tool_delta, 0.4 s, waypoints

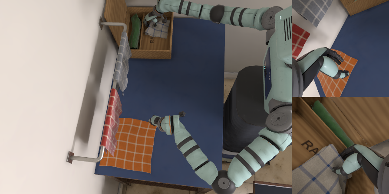R -86 1330 1014, 8 100 1, -99 7 12, 27, tips 13 20 104, 18 58 105, 3 60 105. L -49 1242 367, 8 100 -5, 84 -9 -53, 31, tips 13 -17 105, 18 -61 105, 3 -61 105. Base. Camera 1364, -8 92 38, 100 9 0

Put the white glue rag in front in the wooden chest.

R501507484500500500502t500500500i500500500m501501501 L500500500500500500500t500500500i500499501m500500500 B500500500
